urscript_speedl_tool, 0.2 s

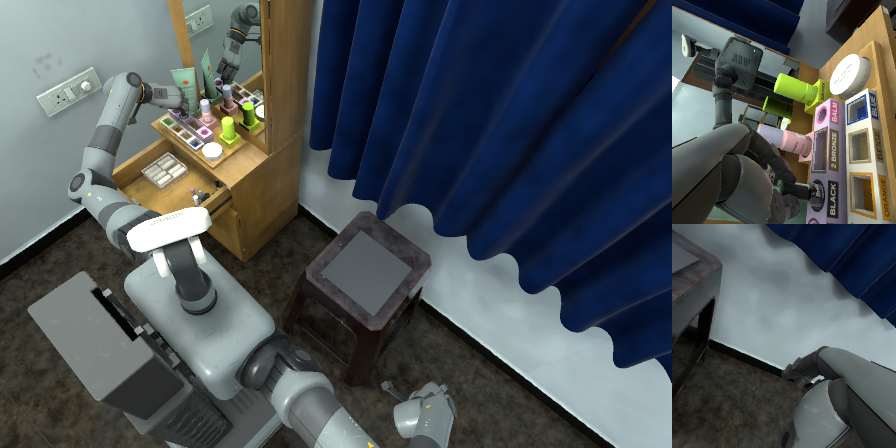R 366 1234 185, -1 100 0, 85 0 53, 96, tips 17 -13 122, 29 106 123, 6 107 125, -18 107 121. L -404 1131 1090, 15 84 52, -98 20 -4, 2, tips 17 -34 123, 25 -60 125, 6 -44 68, -13 -41 61. Base. Camera 1365, 10 86 50, 99 -11 0

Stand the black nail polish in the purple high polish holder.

speedl(in_tool([0.000, 0.000, 0.000, 0.00, 0.00, 0.00]), a=5) # right
rq_move(0) # right
set_thumb([0.000, 0.000, 0.000]) # right
set_index([0.000, 0.000, 0.000]) # right
set_middle([0.000, 0.000, 0.000]) # right
set_ring([0.000, 0.000, 0.000]) # right
speedl(in_tool([0.000, 0.000, 0.000, 0.00, 0.00, 0.00]), a=5) # left
rq_move(238) # left
set_thumb([-0.002, 0.021, 0.001]) # left
set_index([0.001, -0.021, 0.001]) # left
set_middle([0.000, 0.000, -0.005]) # left
set_ring([0.000, 0.000, 0.000]) # left
set_base([0.000, 0.000, 0.00])
